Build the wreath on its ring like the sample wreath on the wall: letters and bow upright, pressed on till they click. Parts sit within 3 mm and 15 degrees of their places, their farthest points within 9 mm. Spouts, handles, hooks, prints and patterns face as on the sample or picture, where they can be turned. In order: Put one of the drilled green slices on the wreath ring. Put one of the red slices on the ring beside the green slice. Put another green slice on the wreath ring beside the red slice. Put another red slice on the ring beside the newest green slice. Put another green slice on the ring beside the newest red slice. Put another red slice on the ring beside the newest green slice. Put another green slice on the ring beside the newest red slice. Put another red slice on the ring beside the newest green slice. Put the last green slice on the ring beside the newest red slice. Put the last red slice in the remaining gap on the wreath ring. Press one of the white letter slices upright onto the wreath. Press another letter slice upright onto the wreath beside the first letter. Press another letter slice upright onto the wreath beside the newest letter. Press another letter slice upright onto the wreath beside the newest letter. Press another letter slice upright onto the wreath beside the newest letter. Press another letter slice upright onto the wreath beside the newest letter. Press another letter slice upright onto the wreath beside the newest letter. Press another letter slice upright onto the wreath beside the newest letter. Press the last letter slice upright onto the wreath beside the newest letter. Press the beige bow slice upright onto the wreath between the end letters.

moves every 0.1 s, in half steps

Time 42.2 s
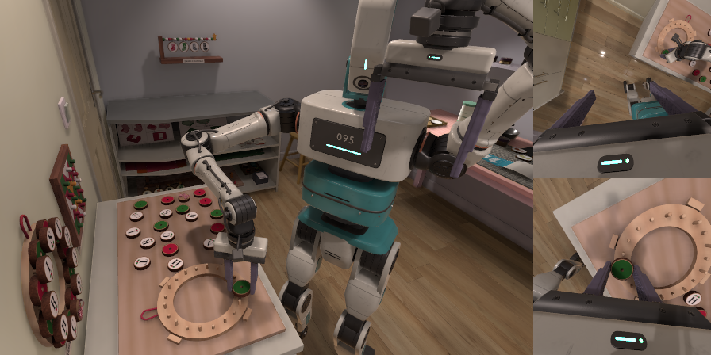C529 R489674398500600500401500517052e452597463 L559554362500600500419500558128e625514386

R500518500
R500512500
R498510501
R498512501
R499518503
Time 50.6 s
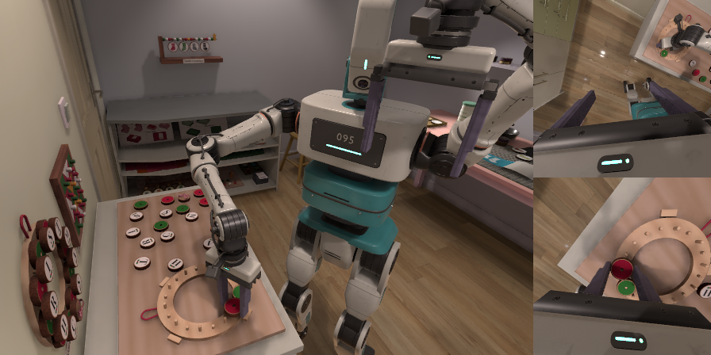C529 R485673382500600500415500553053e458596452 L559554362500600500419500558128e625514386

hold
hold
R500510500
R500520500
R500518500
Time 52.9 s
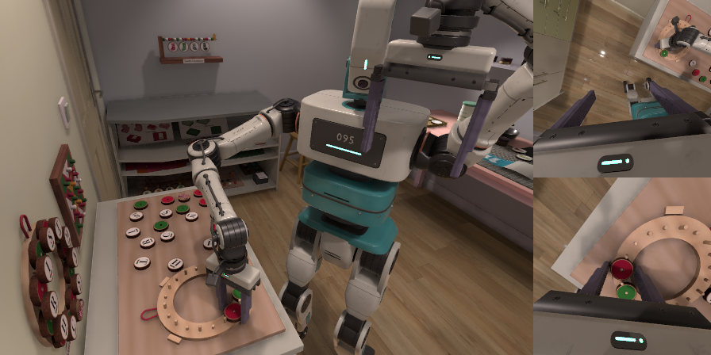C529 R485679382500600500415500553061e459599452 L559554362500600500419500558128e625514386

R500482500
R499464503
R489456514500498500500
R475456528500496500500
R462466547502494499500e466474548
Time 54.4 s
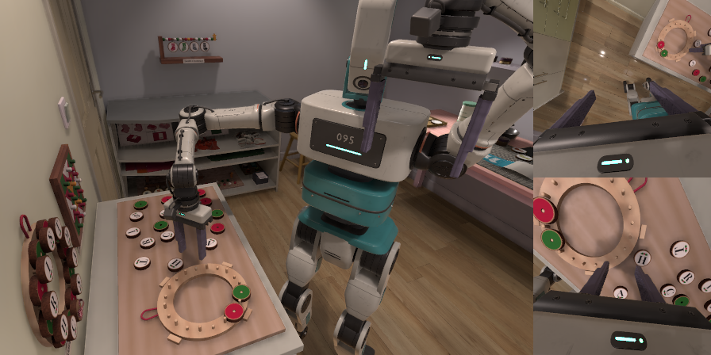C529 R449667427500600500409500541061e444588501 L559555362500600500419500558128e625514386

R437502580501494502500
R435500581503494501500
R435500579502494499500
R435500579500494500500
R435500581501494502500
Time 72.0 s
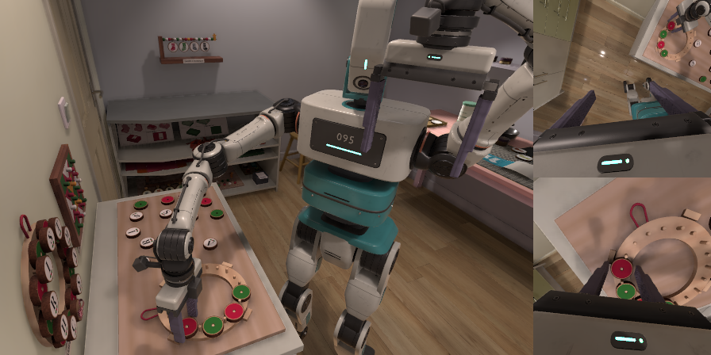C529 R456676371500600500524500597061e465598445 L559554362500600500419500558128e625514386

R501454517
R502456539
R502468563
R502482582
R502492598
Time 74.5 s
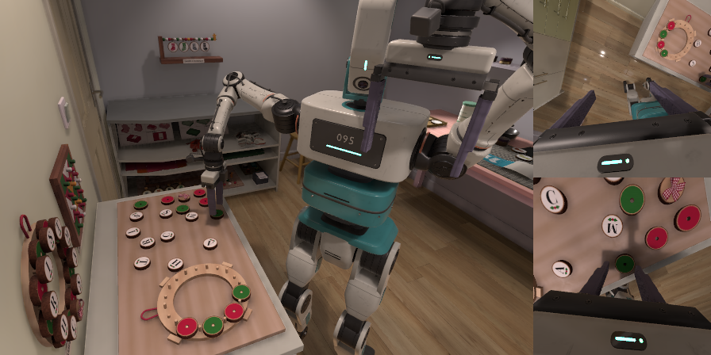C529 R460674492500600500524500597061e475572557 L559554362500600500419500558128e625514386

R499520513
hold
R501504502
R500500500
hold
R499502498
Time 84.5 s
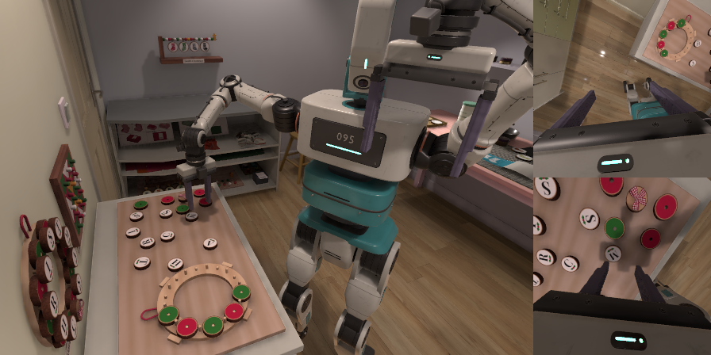C529 R445667492500600499576500564061e473574557 L559554362500600500419500558128e625514386

R502512593
R501520581
R501526561
R501528541
R500524524
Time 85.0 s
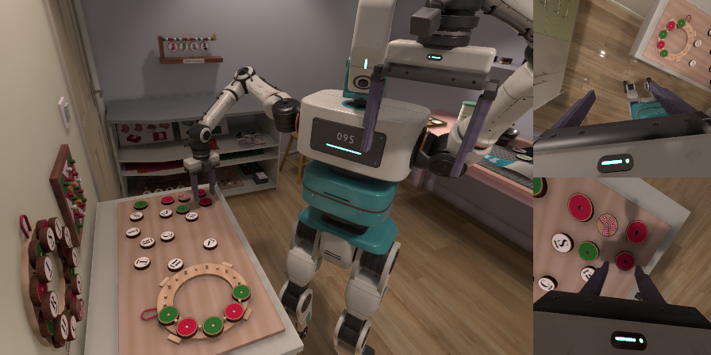C529 R445672511500600500576500565061e485568563 L559554362500600500419500558128e625514386

R499520513e501506502
R500512504
hold
hold
R500516500
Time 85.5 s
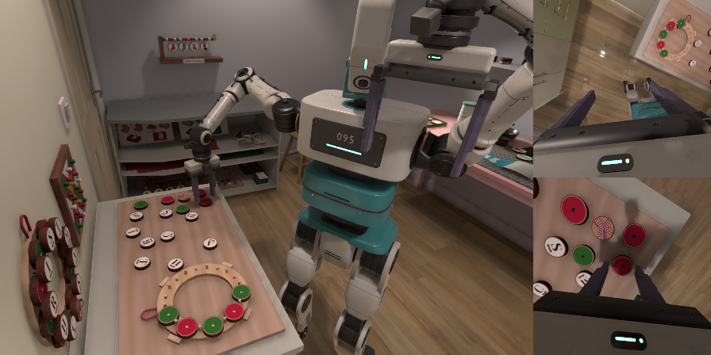C529 R445676513500600500576500564061e485569563 L559554362500600500419500558128e625514386

R500532500
R500530500
R500516500
R500506500
hold
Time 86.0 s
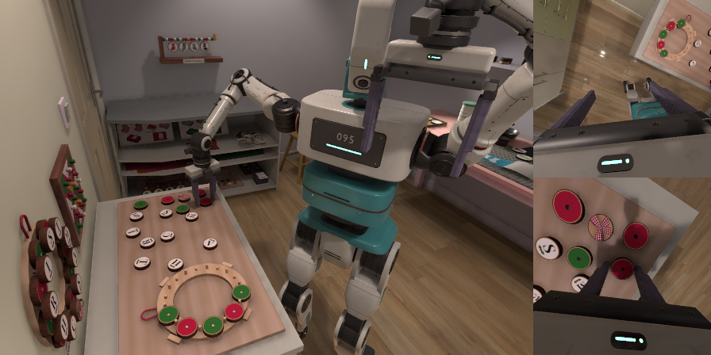C529 R445681513500600500576500564061e482570562 L559554362500600500419500558128e625514386

hold
R500500500500500500471
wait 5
R500500500500500500490
R500500500500500500490
R500498500500500500490
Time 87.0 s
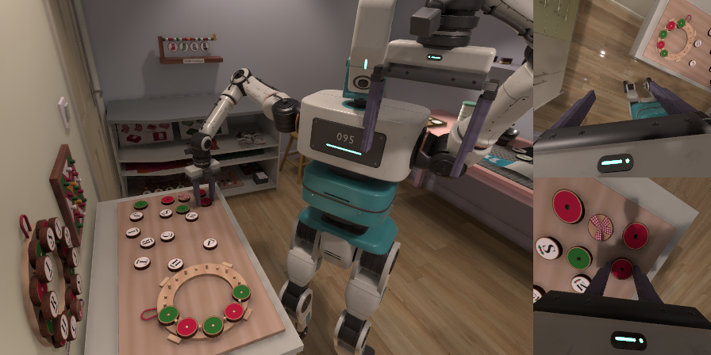C529 R445681513500600500576500564052e482570562 L559554362500600500419500558128e625514386

R500482500
R501464497
R499448483500502500500
R497442464500506500500
R497454438500508500500e478516490
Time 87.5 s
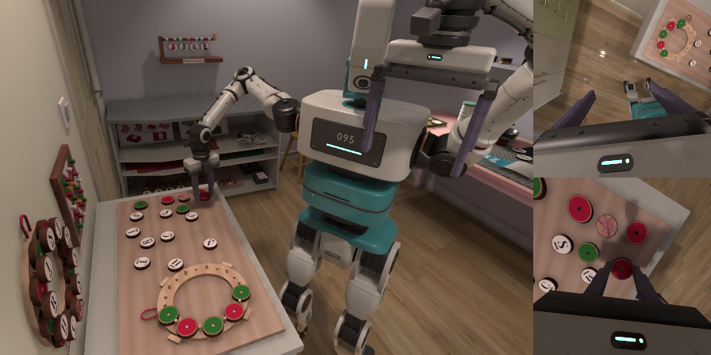C529 R445671509500600500578500563052e484569563 L559554362500600500419500558128e625514386

R494474417500508500500
R492488403500508500500
R492496398500508500500
R491498397500510500500
R492500394498510501500
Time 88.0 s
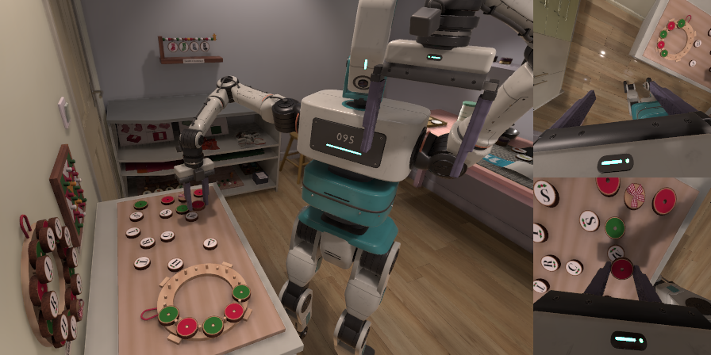C529 R444667487500600501582500557052e466576551 L559554362500600500419500558128e625514386

R492500394498508501500
R493500396498508501500
R493500396498508501500
R493500396500508500500
R492500394500508500500
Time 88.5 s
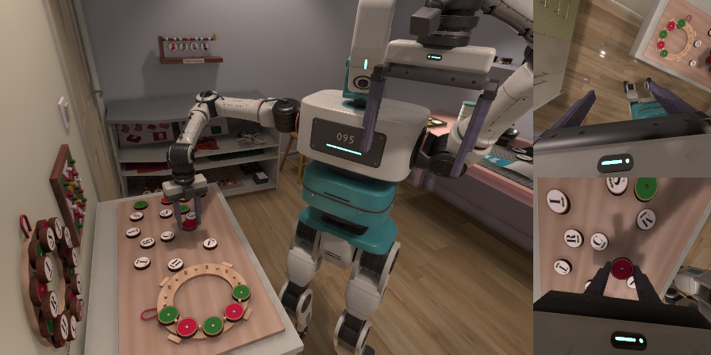C529 R441667455500600500587499549052e450585528 L559554362500600500419500558128e625514386

R493500396498510501500e467516405
R493500396498510501500
R491498397498508501500
R493500396498508501500
R491500397499508503500
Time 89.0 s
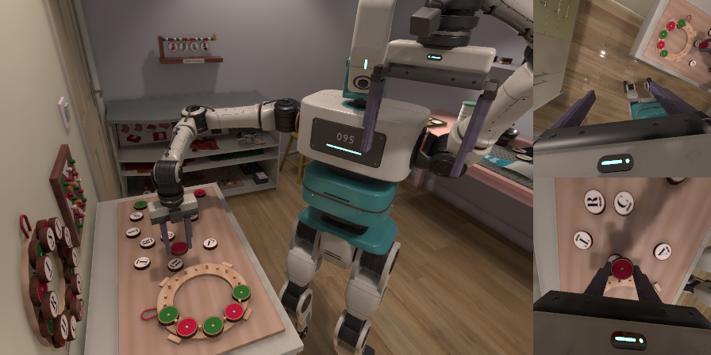C529 R439667426501600500591499541052e444590500 L559554362500600500419500558128e625514386

R493500396499508503500
R494502398498508501500
R494506407498508501500
R494510422498508501500e518502422
R495514443498508501500
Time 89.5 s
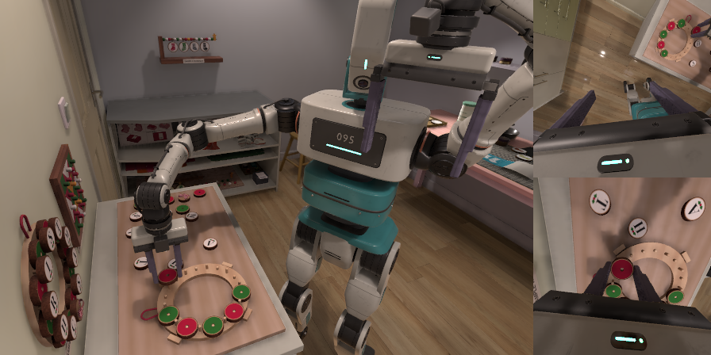C529 R438669400501600500594499534052e447593474 L559554362500600500419500558128e625514386

R496516460499506503500
R497518477499504503500
R499516487
R498514496
R500510500
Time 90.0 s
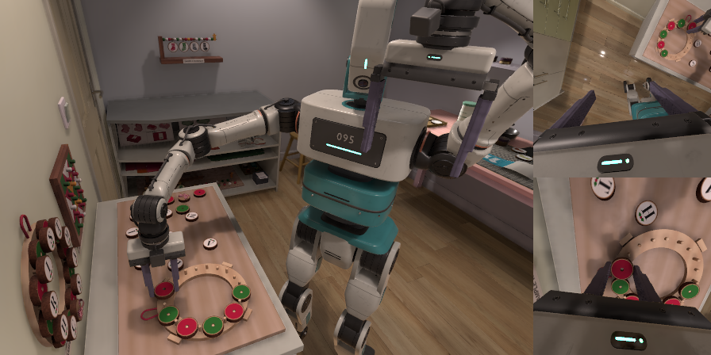C529 R437673394500600500595500531052e450595468 L559554362500600500419500558128e625514386

R500506500
R500502500
hold
hold
R500510500
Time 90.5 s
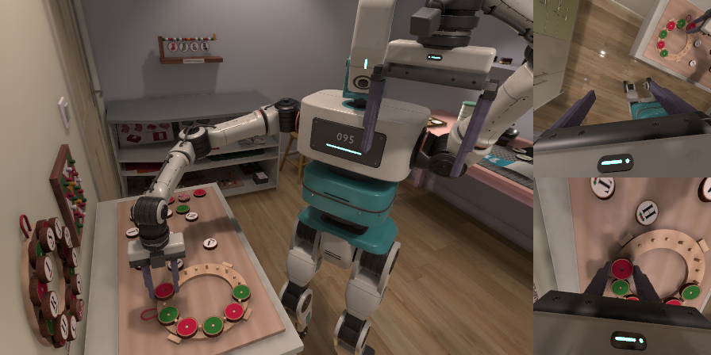C529 R437674394500600500595500531052e450595468 L559554362500600500419500558128e625514386

R500518500
R500516500
R500510500
R501510502
R501512502
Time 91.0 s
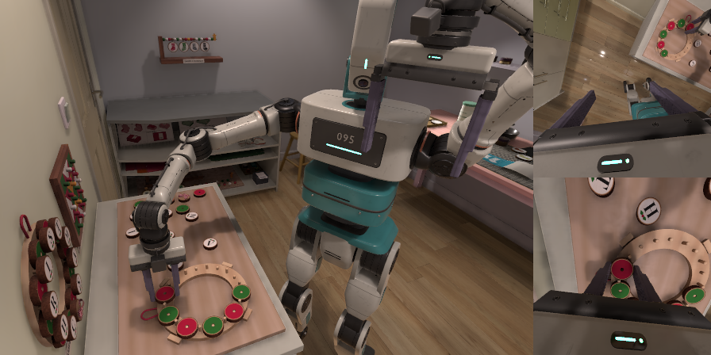C529 R437677394499600500595501531052e450597467 L559554362500600500419500558128e625514386

R499516503
R500522504
R500528504
R501532506
hold
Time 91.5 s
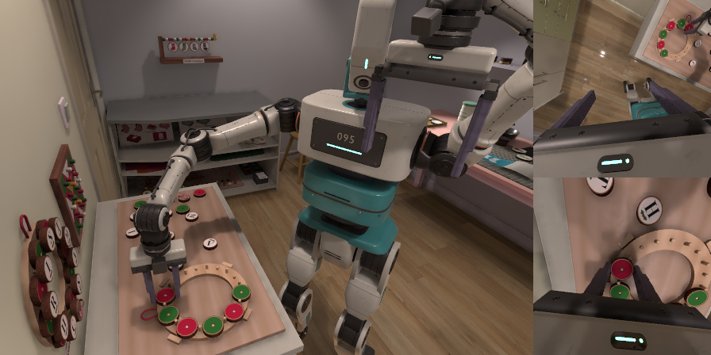C529 R437679394499600499595501531052e451598467 L559555362500600500419500558128e625514386

hold
hold
R501510502
R500504500502500499510
R500502500502500499509
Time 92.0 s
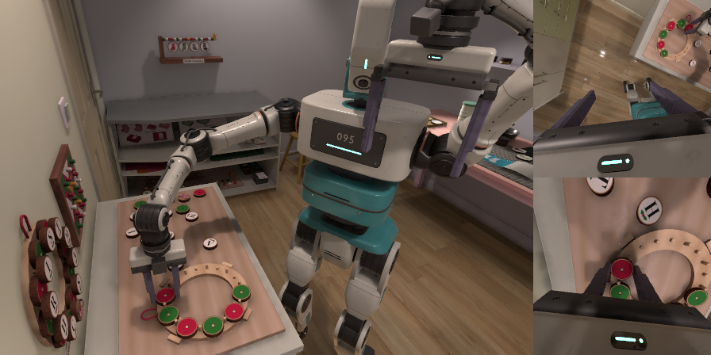C529 R437679394499600500595501531052e451598467 L559555362500600500419500558128e625514386

hold
hold
hold
hold
R500496500
R500480500
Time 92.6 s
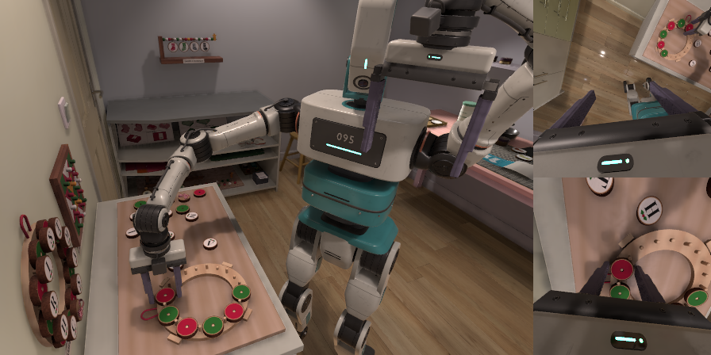C529 R437679394500600500595500531061e451598467 L559554362500600500419500558128e625514386

R499464503499498498500
R497456519499490498500
R497456537500482500500
R494466560500474500500e477476561
R492480580500470500500e477480580
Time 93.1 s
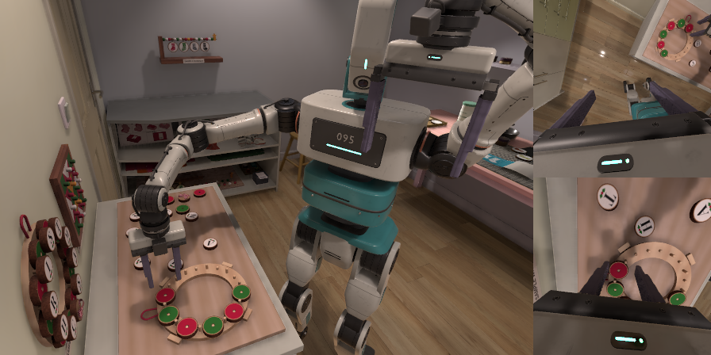C529 R436668402500600499590500543061e447592476 L559555362500600500419500558128e625514386

R489492594502468499500e482488593
R487498600502468499500e489490593
R488500602502468499500
R489500603502468499500
R489500603501468497500
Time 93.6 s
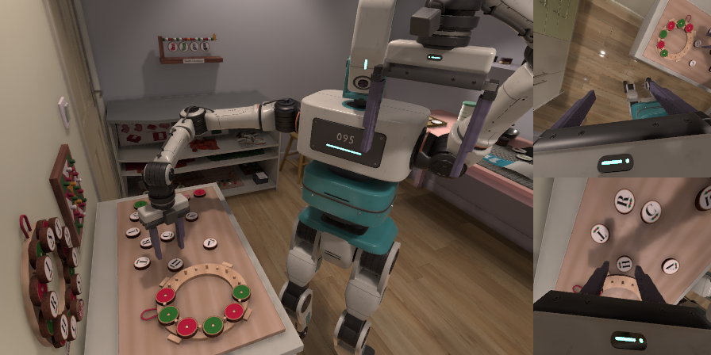C529 R433667429499600500573501568061e444589503 L559555362500600500419500558128e625514386

R488502602501468497500
R488500602500468500500
R488500602500468500500
R488500602502466499500
R488500602502466499500
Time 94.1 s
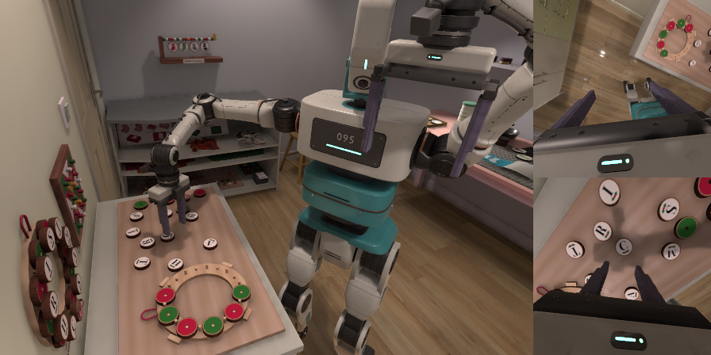C529 R430667457500600499549501587061e451585528 L559554362500600500419500558128e625514386

R489500603502468499500
R488500602502468499500
R488504602502468499500
R489508599500468500500
R490512590500468500500e544482550
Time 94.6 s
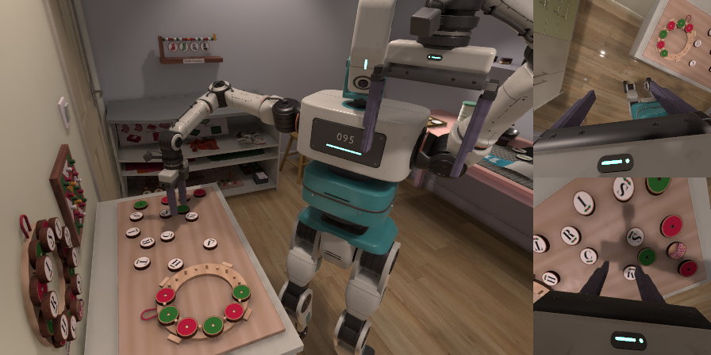C529 R427668485500600500520500598061e463578547 L559555362500600500419500558128e625514386

R491518578500468500500e536492537
R493524558502472499500
R496528539502478499500
R497526523500488500500
R499520512501494502500
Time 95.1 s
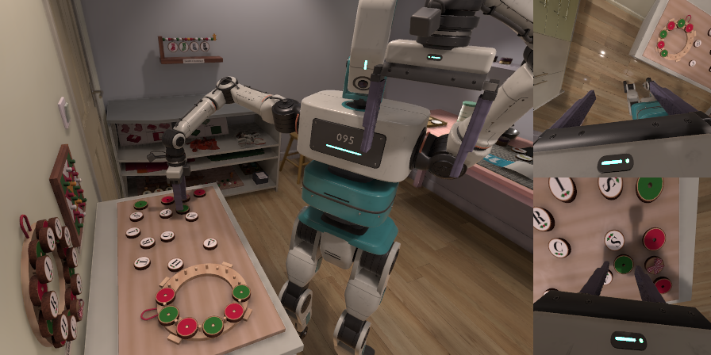C529 R425674499501600499498501600061e468576552 L559554362500600500419500558128e625514386

R500512504
hold
hold
hold
R500518500
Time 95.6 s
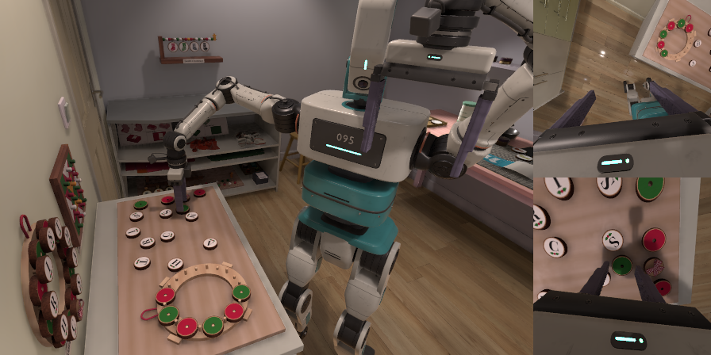C529 R425676500500600500497500600061e468576552 L559554362500600500419500558128e625514386

R500532500
R500528500
R500516500
R500508500
hold
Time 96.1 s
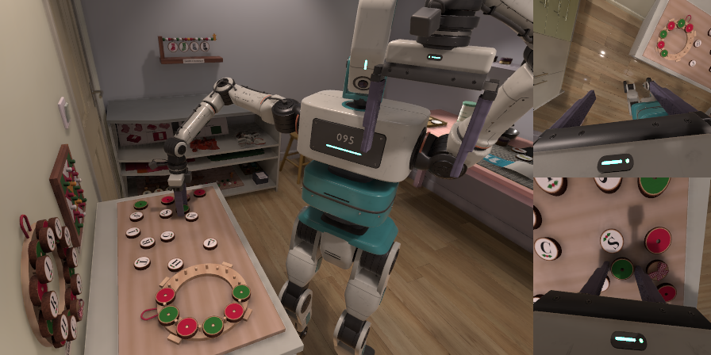C529 R425682500500600500497500600061e466577550 L559554362500600500419500558128e625514386

hold
R500500500500500500471
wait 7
R500500500500500500490
R500500500500500500490
R500496500500500500490
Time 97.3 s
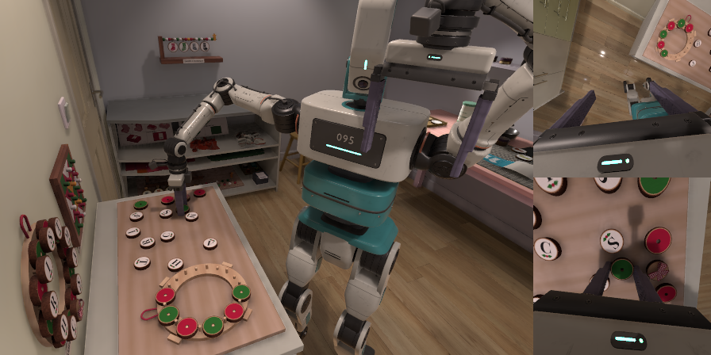C529 R425682500500600500497500600053e466577550 L559554362500600500419500558128e625514386

R500482500
R501464497500498500500
R503448481500492500500
R506442460499488498500
R513454435499482498500
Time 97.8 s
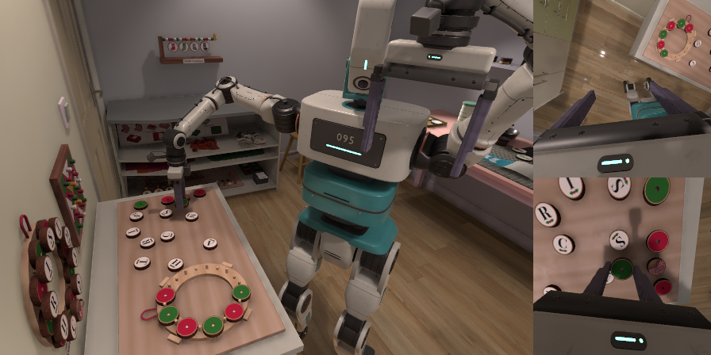C529 R426671495500600500492500600053e467576552 L559554362500600500419500558128e625514386

R516474414502478499500
R516488399502476499500
R518496392500478500500
R520498388498478501500
R520500388498478501500
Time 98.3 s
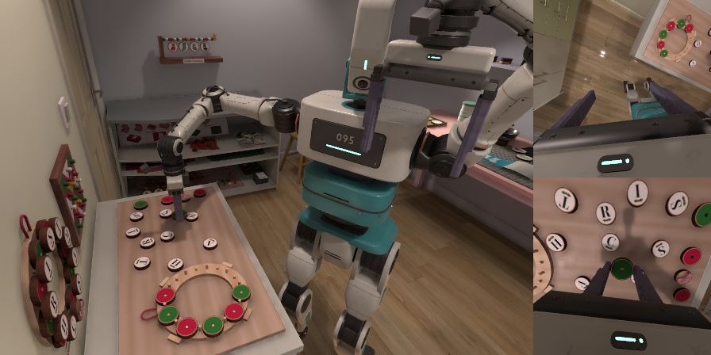C529 R431667468500600500471500596053e455582537 L559554362500600500419500558128e625514386

R519500389498478501500e456522415
R519500389498476501500e460518406
R519500389500476500500e467516405
R520502388500478500500
R520500388498478501500
